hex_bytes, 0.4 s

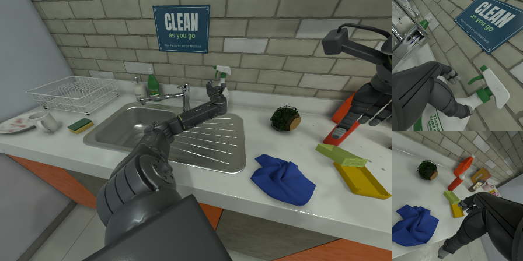R 290 152 197, 0 100 0, 85 0 52, 81, tips 13 -10 103, 18 89 104, 3 90 105, -11 90 102, -24 88 86. L 119 273 726, 54 -8 84, 84 -2 -54, 55, tips 13 -5 105, 20 -73 105, 5 -73 105, -8 -34 56, -18 -33 50. Camera 462, 0 65 76, 100 0 0

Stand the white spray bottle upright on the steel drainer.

8028008008008007FF0008008008008008008008008008008008008008008008007DC7FB90080180080064C7FF7D280180082A800800829806800800800800800800
